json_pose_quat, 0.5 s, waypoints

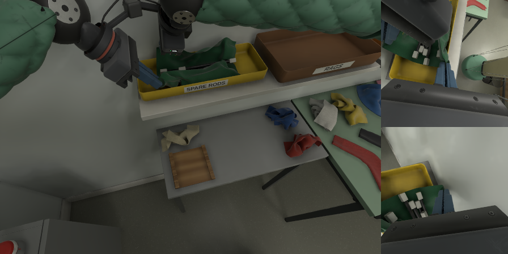R 875 196 452, 59 21 -78, 81 -11 58, 2. L 748 233 441, 1 -56 -83, -100 -2 0, 2. Base. Camera 417 211 748, 52 -9 -85, -21 -98 -3
{"right": {"position": [0.875, 0.196, 0.452], "rotation": [0.133, 0.682, 0.653, 0.303], "gripper": 0.002}, "left": {"position": [0.748, 0.233, 0.441], "rotation": [0.205, 0.682, -0.669, 0.212], "gripper": 0.002}, "base": [0.000, 0.000, 0.000]}

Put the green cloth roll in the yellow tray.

{"right": {"position": [0.875, 0.196, 0.445], "rotation": [0.154, 0.675, 0.644, 0.325], "gripper": 0.003}, "left": {"position": [0.748, 0.234, 0.441], "gripper": 0.000}}
